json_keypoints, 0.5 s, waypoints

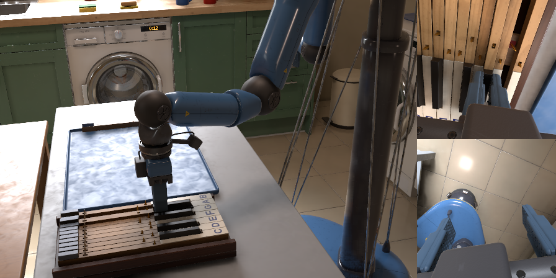R 221 -519 55, 0 0 -100, -48 -88 0, 94. L 328 624 72, 0 0 -100, 51 -86 -1, 10. Base. Camera -57 1472 658, 27 -86 -42, -96 -29 -2
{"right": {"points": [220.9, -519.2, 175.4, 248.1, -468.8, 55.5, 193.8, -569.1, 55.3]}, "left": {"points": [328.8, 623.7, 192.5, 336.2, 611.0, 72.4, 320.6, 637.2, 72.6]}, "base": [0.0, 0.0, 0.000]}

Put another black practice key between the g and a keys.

{"right": {"points": [221.0, -519.5, 175.4, 248.1, -469.1, 55.5, 193.9, -569.4, 55.2]}, "left": {"points": [328.9, 624.4, 185.6, 333.7, 615.7, 65.6, 323.5, 632.9, 65.6]}}
